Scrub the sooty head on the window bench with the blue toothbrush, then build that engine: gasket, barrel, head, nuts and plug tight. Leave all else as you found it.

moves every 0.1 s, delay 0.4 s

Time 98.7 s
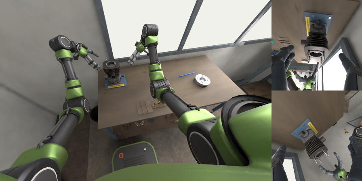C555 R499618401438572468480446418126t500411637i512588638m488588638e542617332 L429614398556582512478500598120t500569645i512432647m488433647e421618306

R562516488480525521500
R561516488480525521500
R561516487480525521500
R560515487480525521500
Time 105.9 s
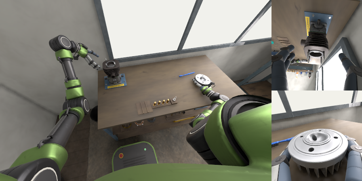C555 R652667395514518597599504485126t500429647i512574646m488573646e593639288 L428614398556582512478501598120t500569645i512432647m488433647e420618306

hold
hold
hold
Rt500531505i500472506m500466506
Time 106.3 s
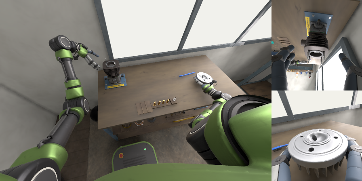C555 R652663395514518597599504485126t500429647i512574646m488573646e592640287 L428614398556582512478500598120t500569645i512432647m488433647e421618306

hold
R499496498
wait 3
R486493502503499494500 L490503490499497500500
R472488505505497487500 L480508481499493500500
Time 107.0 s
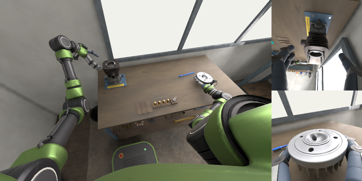C555 R652662395514518597599504485126t500429646i512573646m488572646e592640287 L428614398556582512478500598120t500569645i512432647m488433647e420618306

R454481508508495479500 L468515471498489500500
R444476509509494474500 L460519464497486500500
R437474509510494471500 L456521459497484500500
R435474509510495471500 L455521457497482500500
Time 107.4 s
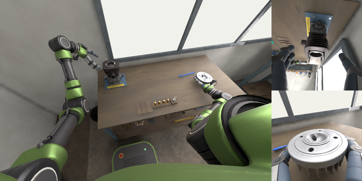C555 R648661396514515598599498486126t500429646i512573646m488572646e589642286 L426615396555582513475501597120t500569645i512432647m488433647e419620304

R435474509510495471500 L456521456497482500500
R436473509510496471500 L456521456497482501500
R436473508510496471500 L456521456498482501500
R435472507510497471500 L457521456498481501500
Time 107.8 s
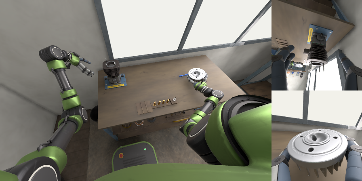C555 R628653400509500600594467491126t500429646i512573646m488572646e577648282 L412622383552583521457504590120t500569645i512432647m488433647e416629294

R435472506510497471500i500475506 L457521456498481502500
R435472505510497472500 L457521455498481502500
R436473505510497472500 L457521455499481503500
R436473504510497472500 L458521455499480503500
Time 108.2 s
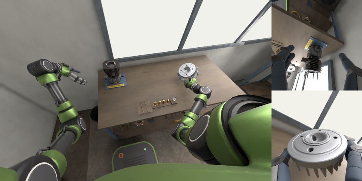C555 R605644403503487599577437490126t500428646i512572646m488572646e566652278 L396630369546584530438506578120t500569645i512432647m488433647e414638281

R436473504511498472500 L459521455499480503500
R436472503511498472500 L459521454500480503500
R436473503511498472500 L459521454500480503500
R436472502511498473500 L459520454500479504500
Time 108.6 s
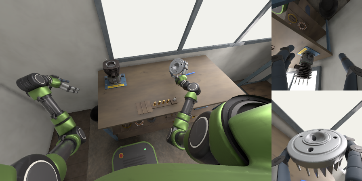C555 R580634406491475596548414482126t500428646i512572647m488571647e559654273 L379638352533586540419504558120t500569645i512432647m488433647e415645269

R436473501512498473500 L461520454500479504500
R435473500512498473500 L463519455500480504500
R435474500512498473500 L467517461500482504500
R435474499513499473500 L474513469500486503500
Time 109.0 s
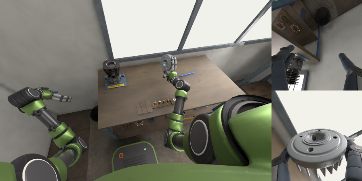C555 R560626408481468593521406472126t500428645i512572647m488571647e554655271 L366645339521586546408502540120t500569645i512432647m488433647e418650258

R435475499513499473500 L484508481500491502500
R435476498513499473500 L493503490
R435476498513499473500
R435477497514499473500
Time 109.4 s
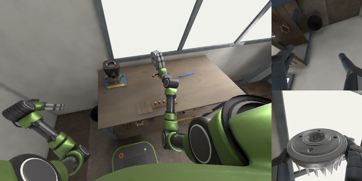C555 R536617408468464588490409459126t500428645i512572647m488571647e551655272 L354651325507587549402498518120t500569645i512432647m488433647e422652250

R434479496514499473500
R434481495514499473500
R433484494513500473500
R433486494513500472500
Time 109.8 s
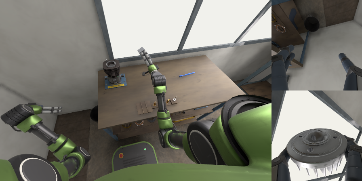C555 R510608408453464581459428444126t500428645i512572647m488571647e547654276 L352652323505587549401497514120t500569645i512432647m488433647e423653249

R432490493513500472500t500534506i500477505
R433493493512500472500
R433498492512500473500
R435503491511501473500
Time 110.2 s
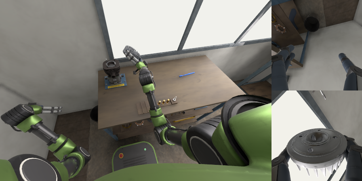C555 R489604406443469576441451436126t500428646i512572647m488571647e540652281 L352652323505587549401497515120t500569645i512432647m488433647e423653249

R443505491509500476500
R455505492507500481500
R474503495504500489500
R489501497
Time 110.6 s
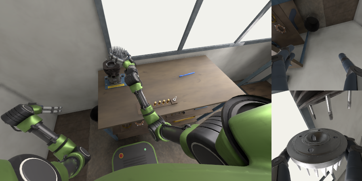C555 R465604404434480573429483431126t500428646i512572646m488571647e532649286 L352652323505587549401497515120t500569645i512432647m488433647e423653249

R499499499500500499500
hold
hold
R502500499501500501500
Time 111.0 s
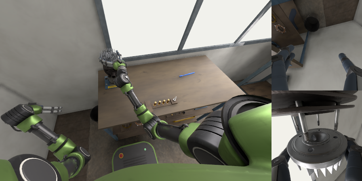C555 R452606402431488572428500431126t500429646i512572646m488572646e527647287 L352652323505587549401497515120t500569645i512432647m488433647e424653249

R503503499501500502500
R504507499502499503500
R504508499i500476506m500466506
R503509499
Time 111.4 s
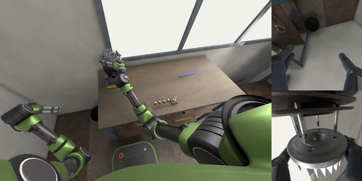C555 R452606403431488572428500431126t500429646i512572646m488572646e527647288 L352652323505587549401497515120t500569645i512432647m488433647e423653249

R502508499
R501506499
R501503499
R501501499
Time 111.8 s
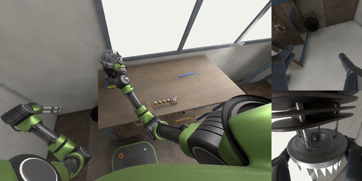C555 R453610403431485571428500430126t500429646i512573646m488572647e528648286 L352652323505587549401497515120t500569645i512432647m488433647e423653248

hold
hold
hold
hold
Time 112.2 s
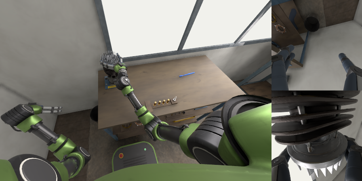C555 R453612403431485571428500430126t500429646i512573646m488572647e529649286 L352652323505587549401497515120t500569645i512432647m488433647e423653249

hold
R503498499
hold
hold
R502498499
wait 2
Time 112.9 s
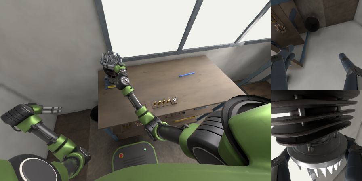C555 R453612403431485571428500430126t500429646i512573646m488572647e529649286 L352652323505587549401497515120t500569645i512432647m488433647e423653249

R502501499
R501505499
R501509499
R501510499
R501509499
R501508499
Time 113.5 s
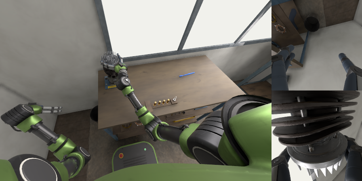C555 R454614403431485571428500430126t500429646i512573646m488572647e529649285 L352652323505587549401497515120t500569645i512432647m488433647e423653249

R501505499
R502504499
hold
hold
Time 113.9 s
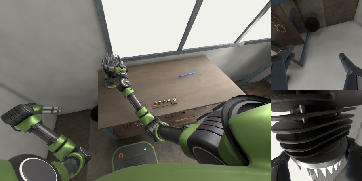C555 R454618403431485571428500430126t500429646i512573646m488572647e530649284 L352652323505587549401497515120t500569645i512432647m488433647e423653249

hold
R501500499t500516505i500488504m500483505
Rt500499500i500500501m500500501
Rt500499500i500501500m500501500
Rt500498500i500502499m500502499
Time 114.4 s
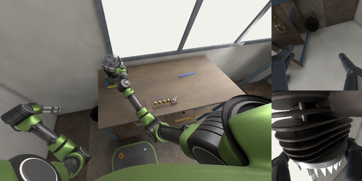C555 R454618403431485571428500430126t500427645i512574646m488573647e530649284 L352652323505587549401497515120t500569645i512432647m488433647e423653249

Rt500498500i500502499m500503499
Rt500493497i500507496m500507496
Rt500487492i500511493m500510493
Rt500489493i500508495m500508495
Rt500495496
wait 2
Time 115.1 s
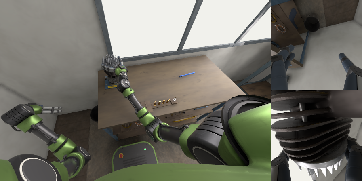C555 R453619403431485571428500430126t500421643i512580643m488579644e530649284 L352652323505587549401497515120t500569645i512432647m488433647e423653249

Rt500500501
hold
hold
hold
hold
